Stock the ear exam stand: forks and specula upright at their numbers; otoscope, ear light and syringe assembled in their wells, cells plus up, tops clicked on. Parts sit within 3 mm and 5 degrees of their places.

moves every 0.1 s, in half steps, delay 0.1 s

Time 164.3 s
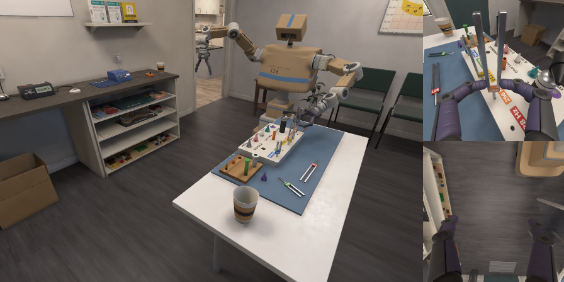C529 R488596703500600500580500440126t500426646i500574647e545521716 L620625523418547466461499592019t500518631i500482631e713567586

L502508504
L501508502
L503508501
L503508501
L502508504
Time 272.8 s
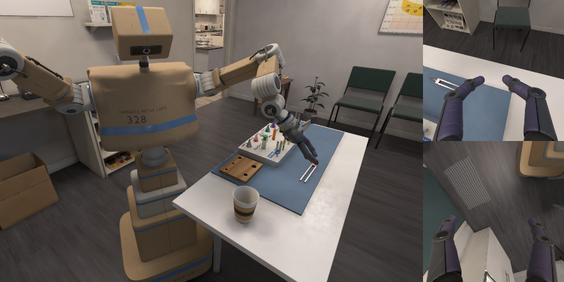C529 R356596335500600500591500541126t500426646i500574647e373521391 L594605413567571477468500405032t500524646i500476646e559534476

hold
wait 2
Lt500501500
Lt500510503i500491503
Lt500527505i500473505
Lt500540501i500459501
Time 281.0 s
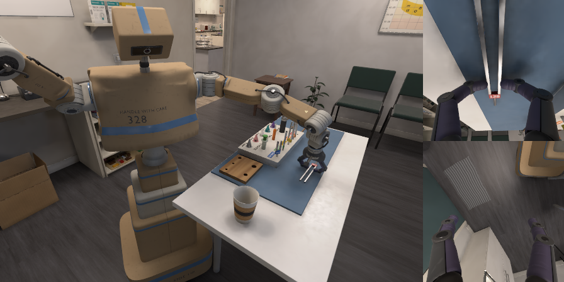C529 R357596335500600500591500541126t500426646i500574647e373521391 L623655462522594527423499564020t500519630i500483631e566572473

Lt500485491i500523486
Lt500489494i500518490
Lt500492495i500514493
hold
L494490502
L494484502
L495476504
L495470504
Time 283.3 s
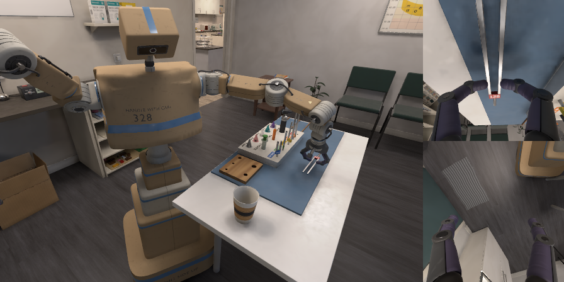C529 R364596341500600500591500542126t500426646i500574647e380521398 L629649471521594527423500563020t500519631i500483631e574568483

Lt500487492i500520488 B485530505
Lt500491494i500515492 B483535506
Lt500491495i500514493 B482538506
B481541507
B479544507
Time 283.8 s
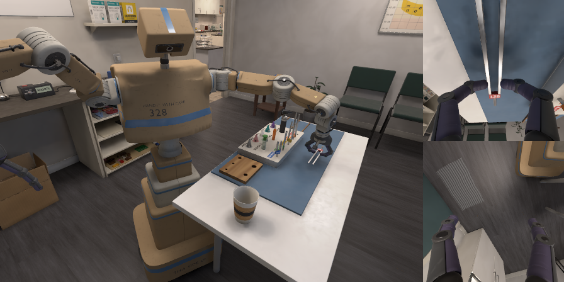C529 R380596356500600500590500544126t500426646i500574647e395521412 L642649491521594527421499562020t500519631i500483631e587568502

B477548508
B475552509
B474554509
B474555509
B473557510
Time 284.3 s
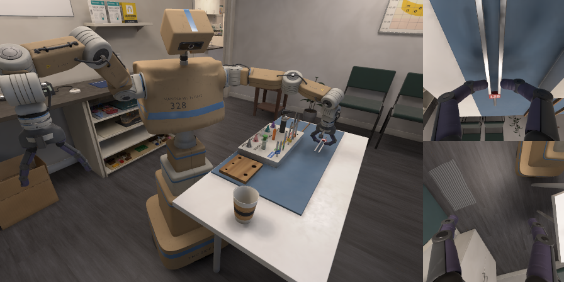C529 R404596377500600500588500547126t500426646i500574647e417521434 L661649521520594528419500559020t500519631i500483631e605568530

B472559510
B471561510
B469564511
B469564511
B469564511
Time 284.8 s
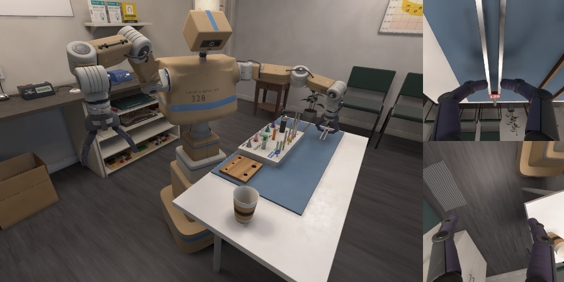C529 R431596404500600500587500550126t500426646i500574647e442521461 L683649557519594529417499556020t500519631i500483631e626568564

B470564511
B470564511
B469564510
B469564510
B469565511
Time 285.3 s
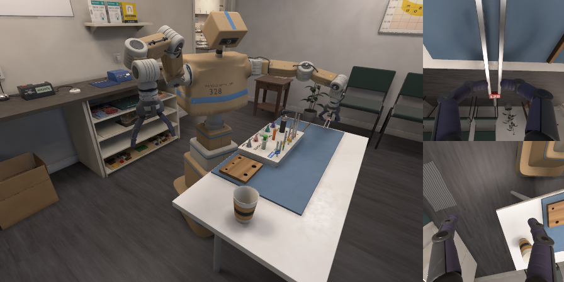C529 R457596432500600500585500553126t500426646i500574647e466521490 L703649595518594529415499553020t500519631i500483631e647568600

B470563511
B470562511
B472559510
B473558510
B474556509
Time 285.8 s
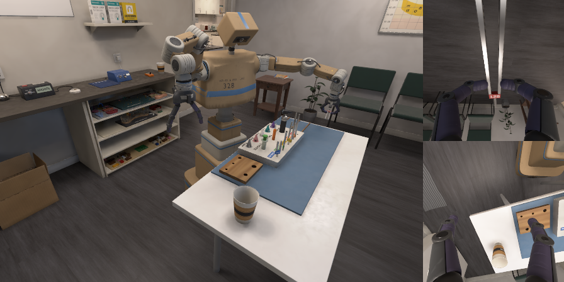C529 R482596460500600500583500556126t500426646i500574647e489522518 L722649632516594530413499549020t500519631i500483631e665568635

B474554509
B475550508
B477548508
B479545508
B480542507
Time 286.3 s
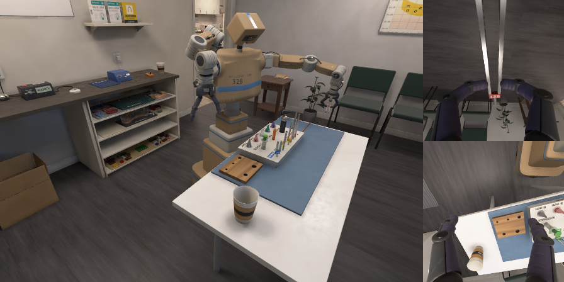C529 R501596484500600500581500559126t500426646i500574647e506522542 L735649664516594530412500547020t500519631i500483631e679568664

B481539506
B483536506
B486530505
B487527505
B489524504
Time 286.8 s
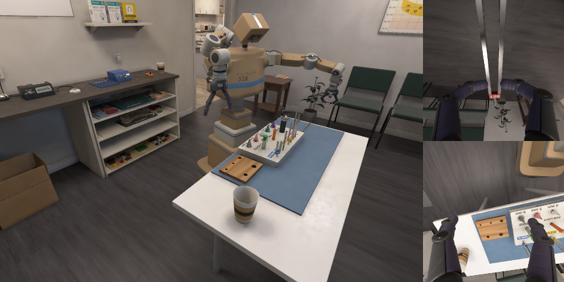C529 R514596501500600500580500561126t500426646i500574647e517522559 L744649685515594531411499545020t500519631i500483631e688568684

B491520503
B493515502
B495510502
B497506501
hold
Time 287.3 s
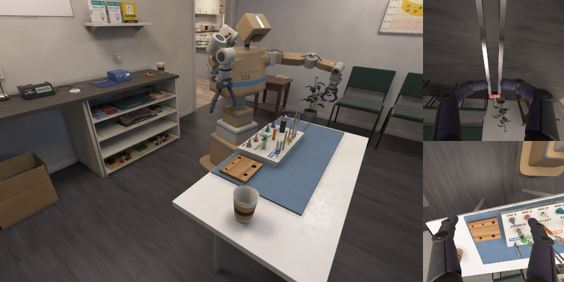C529 R519596508500600500579500561126t500426646i500574647e522522565 L748649693515594531410499544020t500519631i500483631e691568692

hold
hold
hold
L498494490500512500500
L500492476501526502500
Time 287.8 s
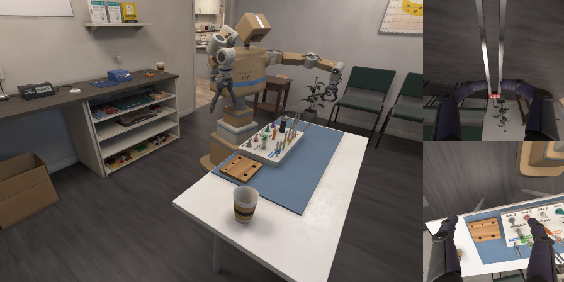C529 R519596508500600500579500561126t500426646i500574647e522521566 L748649693516594531412499547020t500519631i500483631e691568693

L505488456502546504500
L510484437502564506500
L509482424504576505500t500490494i500515493
L506482419506580504500t500488493i500517491
L503480416505582502500t500486491i500520488
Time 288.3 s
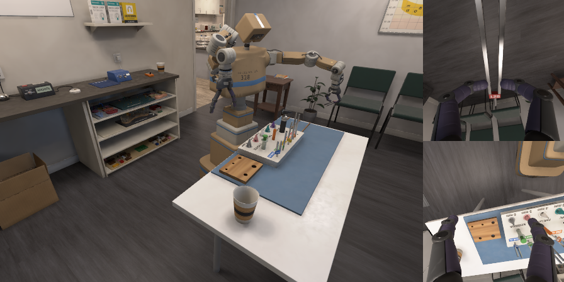C529 R519596508500600500579500561126t500426646i500574647e522521566 L751646676527594522451494587019t500519631i500483631e690564690

L499480413507582501500t500485490i500522486
L497482416509580500500t500483489i500525484
L492482412508582499500t500482487i500527481
L488482412509580496500
L483482411511582495500
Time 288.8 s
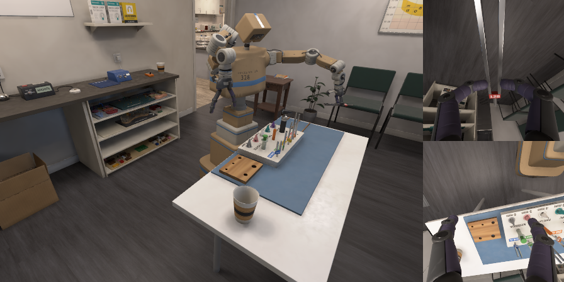C529 R519596508500600500579500561126t500426646i500574647e522521566 L751642652537593505522486597019t500519630i500483631e689559685

L479482411510582493500t500482488e493500479
L476480410509580492500e495504483
L473482412510580489500e490496476
L466484412512580488500e487492471
L461478410512580486500e490494476
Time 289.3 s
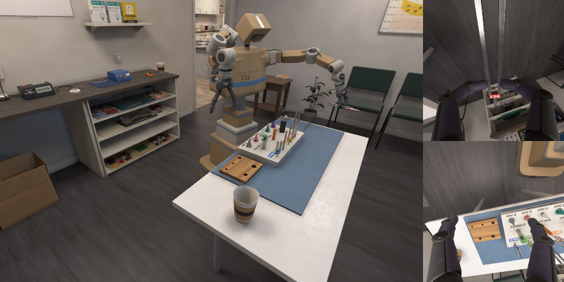C529 R519596507500600500579500561126t500426646i500574647e522521566 L745638627541590486579473555019t500519631i500483631e687557681

L457482412510580483500
L453480411509580481500
L449482413508580479500
L446480415508578477500e490502478
L442482416507578475500
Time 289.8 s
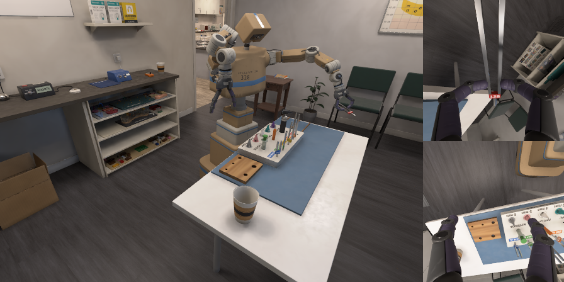C529 R519596507500600500579500561126t500426646i500574647e522521566 L733633603539585465589455489019t500519631i500483631e685555676

L436482419506576473500
L433480420505576472500
L430480424503574471500e488502477
L430482428502572469500
L425484432501570467500
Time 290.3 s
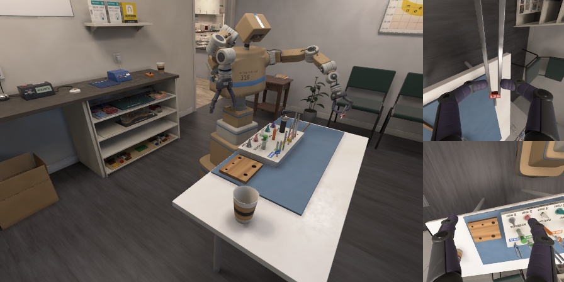C529 R519596507500600500579500561126t500426646i500574647e522522566 L715629581529578445548439437019t500519631i500483631e682554671

L420482432498572466500e487508475
L417480434496570465500e490518478
L417482438495568463500e489518481
L414482443491566460500e484508474
L412482447490564461500e483506477
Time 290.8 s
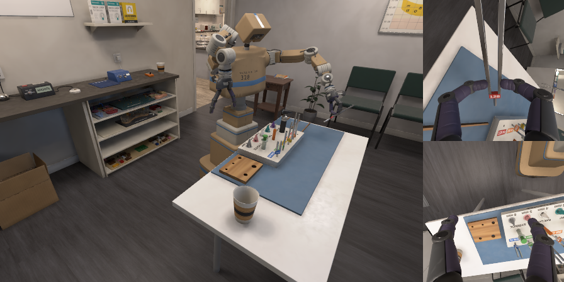C529 R519596507500600500579500561126t500426646i500574647e522521566 L694625563514569429482432429019t500519631i500483631e678555665

L406480449487564460500e485514476
L408482455484562459500e484516474
L407480455482562458500
L405482461481560456500e481514476
L399480463478558455500
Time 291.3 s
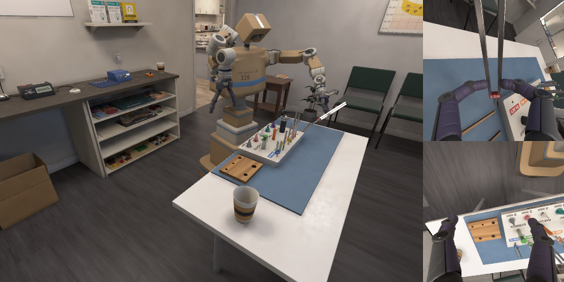C529 R519596507500600500579500561126t500426646i500574647e522522566 L668620550495557418425443465019t500519631i500483631e674557659

L401482467474556455500e480522474
Re500504496 L400482471471556454500e480526474
L402484475469556454500
L404492478466552456500
L410504482467546458500
